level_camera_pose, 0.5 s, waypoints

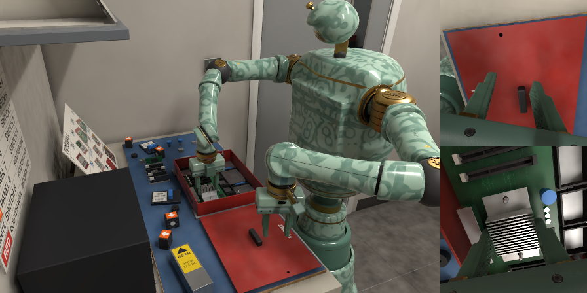R -41 654 939, 0 100 0, 93 0 36, 51. L 145 575 642, 0 100 0, -100 0 -3, 44. Base. Camera 703, 0 46 89, 100 -1 0
R490663485500600500593500536051 L536644410500600500400500497044 B500500500

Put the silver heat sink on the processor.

R490663485500600500593500536066 L536644411
